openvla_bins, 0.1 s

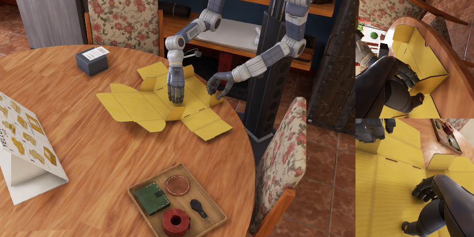R 6 -105 1613, -3 73 68, 7 68 -73, 57, tips 15 10 125, 21 82 125, 4 83 125, -13 84 122, -27 86 109. L 170 -105 1555, -44 81 38, 55 58 -61, 19, tips 15 -30 124, 21 -63 125, 4 -64 125, -12 -63 121, -28 -65 109. Base. Camera 1038, 2 -73 -68

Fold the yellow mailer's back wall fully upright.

128 128 128 128 128 128 114 128 128 128 128 128 128 128 128 128 128 128 128 128 128 128 128 128 128 128 128 128 33 128 128 128 128 128 128 128 128 128 128 128 128 128 128 128 128 128 128
